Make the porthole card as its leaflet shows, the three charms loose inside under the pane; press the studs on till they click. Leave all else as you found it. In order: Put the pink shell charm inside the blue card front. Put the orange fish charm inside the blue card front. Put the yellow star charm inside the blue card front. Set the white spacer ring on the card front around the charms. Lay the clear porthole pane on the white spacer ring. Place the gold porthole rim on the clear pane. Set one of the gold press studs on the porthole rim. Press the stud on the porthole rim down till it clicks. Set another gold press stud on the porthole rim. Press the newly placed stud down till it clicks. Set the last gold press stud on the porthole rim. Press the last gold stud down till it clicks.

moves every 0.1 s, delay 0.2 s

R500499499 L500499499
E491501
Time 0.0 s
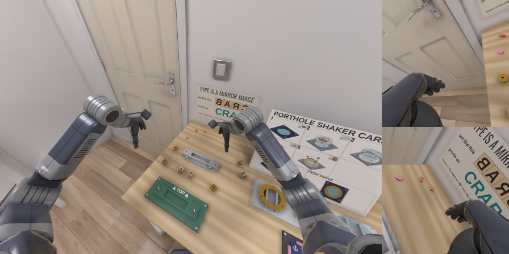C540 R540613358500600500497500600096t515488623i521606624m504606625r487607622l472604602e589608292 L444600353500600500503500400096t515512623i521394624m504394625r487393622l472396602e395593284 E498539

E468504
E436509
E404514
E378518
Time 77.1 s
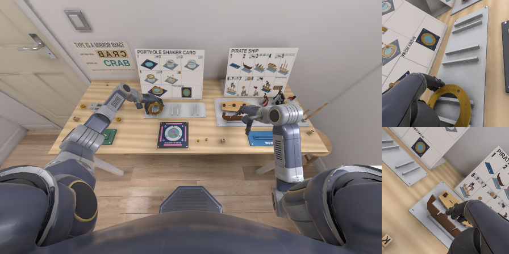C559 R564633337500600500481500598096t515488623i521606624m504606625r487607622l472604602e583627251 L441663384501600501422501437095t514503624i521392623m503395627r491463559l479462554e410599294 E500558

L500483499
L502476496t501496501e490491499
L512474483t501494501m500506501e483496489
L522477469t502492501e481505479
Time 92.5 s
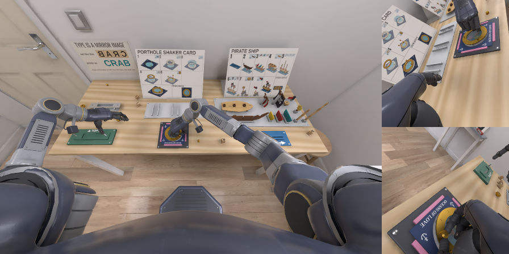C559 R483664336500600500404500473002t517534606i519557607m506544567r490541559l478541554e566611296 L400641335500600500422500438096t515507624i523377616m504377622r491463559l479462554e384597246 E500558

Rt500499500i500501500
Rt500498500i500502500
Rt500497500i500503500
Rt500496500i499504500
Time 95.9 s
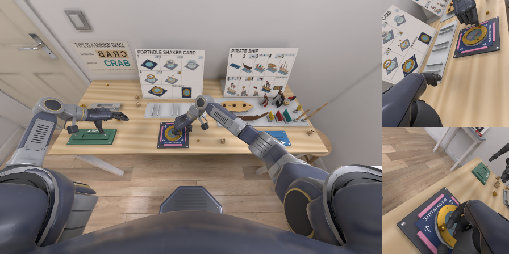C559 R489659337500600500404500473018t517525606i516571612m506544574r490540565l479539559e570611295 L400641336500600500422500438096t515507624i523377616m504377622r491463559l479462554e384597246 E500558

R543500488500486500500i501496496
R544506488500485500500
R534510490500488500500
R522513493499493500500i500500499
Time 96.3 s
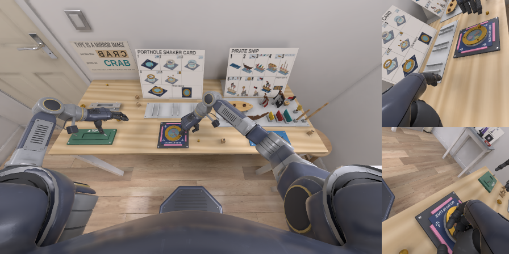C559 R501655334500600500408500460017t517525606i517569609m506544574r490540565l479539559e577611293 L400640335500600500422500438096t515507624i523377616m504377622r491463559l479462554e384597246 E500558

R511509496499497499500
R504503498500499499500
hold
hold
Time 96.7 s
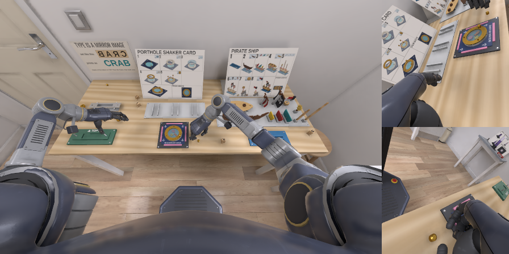C559 R511660331500600500414499449016t517525606i517568608m506544574r490540565l479539559e581612289 L400641335500600500422500438096t515507624i523377616m504377622r491463559l479462554e384597246 E500558

R500511497
R499522494500499500500e498504497
R499524495
R500520498
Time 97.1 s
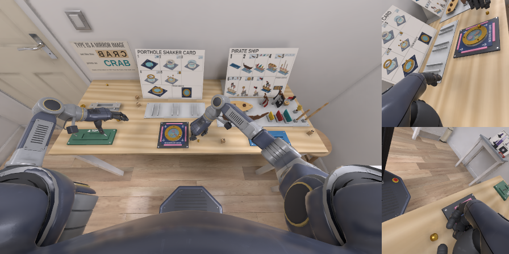C559 R511662330500600500414500449016t517525606i517569607m506544574r490540565l479539559e580613289 L400641335500600500422500438096t515507624i523377616m504377622r491463559l479462554e384597246 E500558

R501512499
hold
Ri500500501
hold
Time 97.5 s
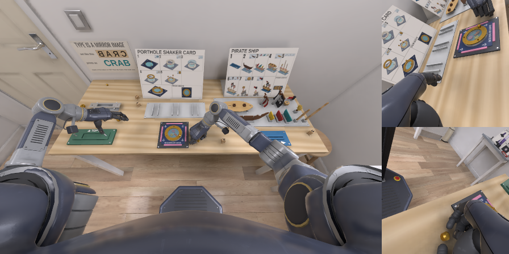C559 R511670329500600500415500448016t517525606i517568607m506544574r490540565l479539559e579614288 L400640336500600500422500438096t515507624i523377616m504377622r491463559l479462554e384597246 E500558

Rt500504500i500497501
Rt500505500i500496501
hold
Ri500496501
Ri500496501
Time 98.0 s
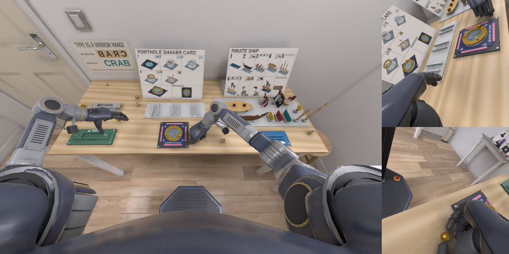C559 R511670329500600500415500448011t517528606i517566607m506544574r490540565l479539559e579614288 L400640336500600500422500438096t515507624i523377616m504377622r491463559l479462554e384597246 E500558

Rt500501501i500496501
Rt500502501i500496501
R502502499t500503500i500496500
Rt500504500i500495501
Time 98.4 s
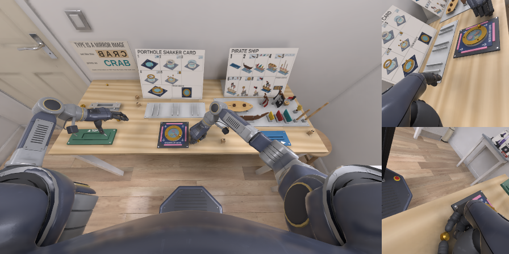C559 R511670329500600500415500448007t517530606i518562607m506544574r490540565l479539559e579614288 L400640336500600500422500438096t515507624i523377616m504377622r491463559l479462554e384597246 E500558

hold
Rt500499500i500500501
Rt500501499i500499499m500500499r500501500
Rt501504497i501497497m500500497r500501498l500500498
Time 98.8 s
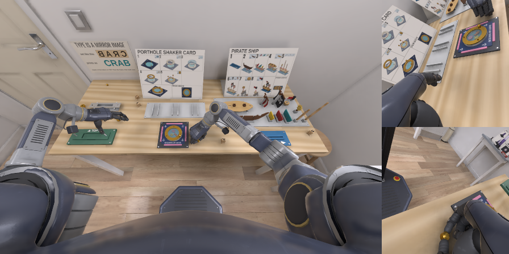C559 R510670329500600500415500448003t517533607i518559608m506543574r490540565l479539559e579614288 L400640336500600500422500438096t515507624i523377616m504377622r491463559l479462554e384597247 E500558

Rt501505497i501495497r500500497
R501501499i501495498m500500497r500500497l501500497
R501497499t501504499m500500497r500500497
R501493499t500504499m500500497r500500497l501501497
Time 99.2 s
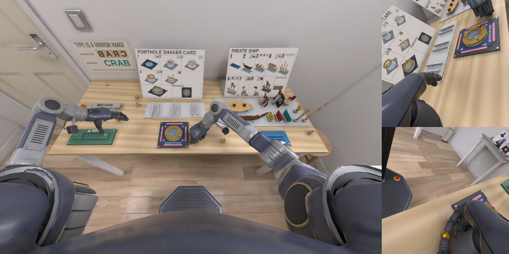C559 R511670329500600500414500448002t518534605i519559606m506544571r490540563l479539557e579614288 L400640336500600500422500438096t515507624i523377616m504377622r491463559l479462554e384597246 E500558

R501484500i501496499m500500497
R499476501500501500500t500502500i500497500m500500497r500500497l500500498
R487474507500504500500t500501500i500498500m500500497r499501498l500501498
R473476515500507500500m500501498
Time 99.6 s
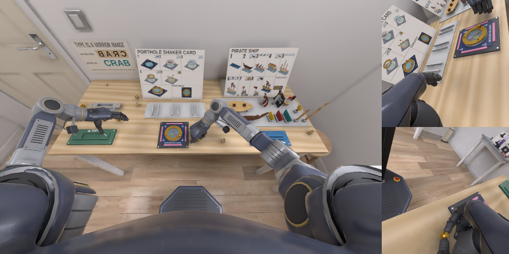C559 R510665329500600500414500448002t518534606i519558607m506544568r491540560l479540554e580614288 L400640335500600500422500438096t515507624i523377616m504377622r491463559l479462554e384597246 E500558

R462483522500509500500t500502499m500501500r499502500l500501500
R455491526500510501500m500500501e471484527
R453498527500511501500i500497498
R454501526501510500500t501503498i501496498m500500499r500501499
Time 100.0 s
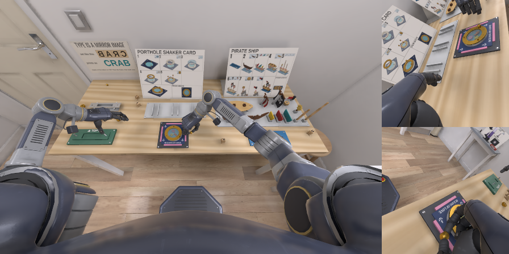C559 R497657337500600499409500458003t518534606i518558608m506544566r490541559l479541553e574609296 L400640336500600500422500438096t515507624i523377616m504377622r491463559l479462554e384597246 E500558

R459504523501508500500t501504498r500501498l500500499
R467507519501506501500i501495498m500501498l500501498
R481512511t500505498i501495497m500501498r500501498
R495514504
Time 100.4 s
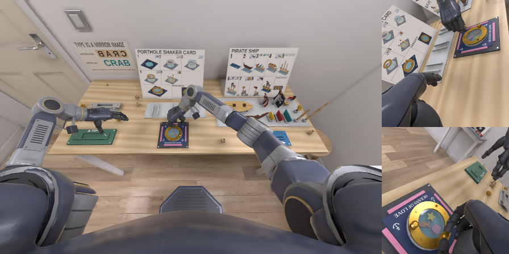C559 R478658348501600499404500471003t518534606i519558607m507544565r490542558l478541553e558602305 L400640335500600500422500438096t515507624i523377616m504377622r491463559l479462554e384597246 E500558

R502510500501501500500t500504498i501496498l500500499
Rt500502499i500498499
Rm500499501r500499501l501499501
Rm500499502r500499502l501499502
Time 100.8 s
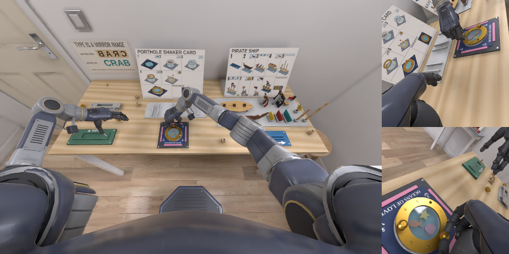C559 R474662350500600499404500473003t518534606i519558607m507545563r490543556l478542551e551601306 L400640335500600500422500438096t515507624i523377616m504377622r491463559l479462554e384597246 E500558

Rt500501500m500499503
R500499500
R499500501
hold
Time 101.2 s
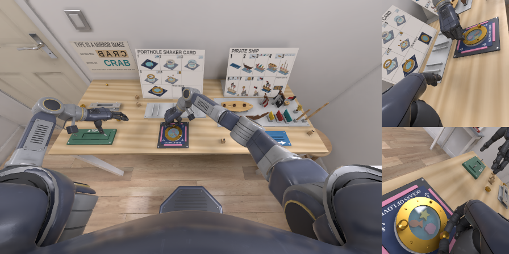C559 R475662350500600500404500473003t518534606i518558607m507544566r490542558l479541553e551602306 L400640335500600500422500438096t515507624i523377616m504377622r491463559l479462554e384597246 E500558

R501501500
R501502499t500503499r500499501l500500501
R501502499
R501502499
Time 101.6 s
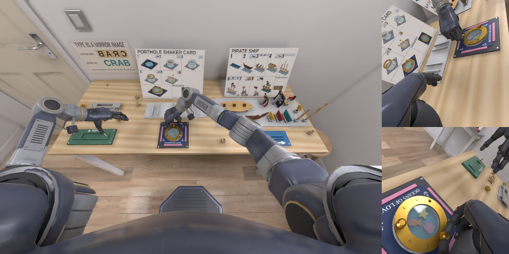C559 R474663351500600500404500473003t518533607i518558607m507544566r490542558l479541553e550601306 L400640335500600500422500438096t515507624i523377616m504377622r491463559l479462554e384597246 E500558

R500502499
Ri500497499
R501500498
hold
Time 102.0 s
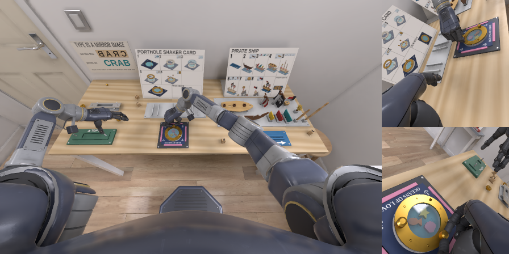C559 R474664351500600500404500473002t517534606i518558607m507544566r490541559l478541554e549601306 L400640335500600500422500438096t515507624i523377616m504377622r491463559l479462554e384597246 E500558

hold
hold
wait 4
R501498498t500501500i500499500
Rt501500500i500499500
